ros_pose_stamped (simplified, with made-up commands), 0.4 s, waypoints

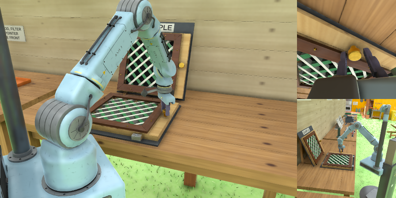R 540 252 62, 1 1 -100, -18 -98 -1, 39. Base. Camera -24 -606 524, 45 81 -37, 87 -49 0
pose: {position: {x: 0.5399, y: 0.2518, z: 0.0619}, orientation: {x: -0.996, y: 0.088, z: -0.003, w: 0.003}}
gripper: {position: 0.0386}
base: {forward: 0.0000, left: 0.0000, turn_left: 0.000}

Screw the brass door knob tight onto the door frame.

pose: {position: {x: 0.5245, y: 0.2463, z: 0.0617}, orientation: {x: -0.931, y: -0.366, z: -0.004, w: 0.000}}
base: {forward: -0.0001, left: 0.0001, turn_left: 0.000}
